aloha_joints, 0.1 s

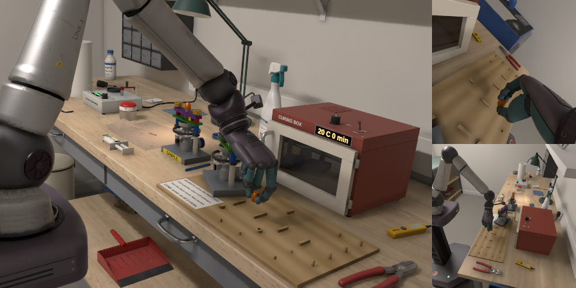R joints -23 28 -22 106 -36 49 108, 509 -68 70, 0 0 -100, 18 -98 0, 11, tips 15 33 124, 24 58 125, 7 59 125, -10 41 59, -21 41 53. Torso joints 665. Base. Camera -97 -702 456, 58 75 -31, 80 -59 7
[-0.406, 0.489, -0.384, 1.849, -0.629, 0.860, 1.887, 0.11, 0.015, 0.033, 0.124, 0.024, 0.058, 0.125, 0.007, 0.059, 0.125, -0.010, 0.041, 0.059, -0.021, 0.041, 0.053, 0.665, 0.000, 0.000, 0.000]

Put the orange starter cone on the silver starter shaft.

[-0.421, 0.359, -0.378, 1.765, -0.597, 1.047, 1.769, 0.00, 0.015, 0.038, 0.123, 0.023, 0.055, 0.125, 0.006, 0.057, 0.124, -0.011, 0.042, 0.058, -0.021, 0.041, 0.053, 0.665, 0.000, 0.000, 0.000]
